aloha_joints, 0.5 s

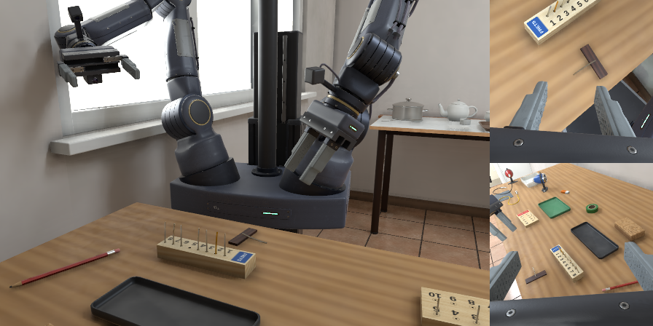R joints 27 -16 -7 121 56 74 74, 357 -231 1108, 56 77 -32, 79 -61 -9, 110. L joints 30 -1 26 127 17 43 113, 359 156 946, 22 -50 -84, -79 -60 15, 50. Torso joints 440. Camera 1014 258 1124, -93 -29 -24, -30 96 -1
[0.516, -0.017, 0.460, 2.209, 0.299, 0.749, 1.967, 0.45, 0.473, -0.273, -0.119, 2.104, 0.983, 1.293, 1.290, 1.00, 0.440]

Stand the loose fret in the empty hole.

[0.267, 0.232, 0.547, 2.115, -0.180, 0.807, 2.361, 0.45, 0.473, -0.273, -0.119, 2.104, 0.983, 1.294, 1.289, 1.00, 0.440]
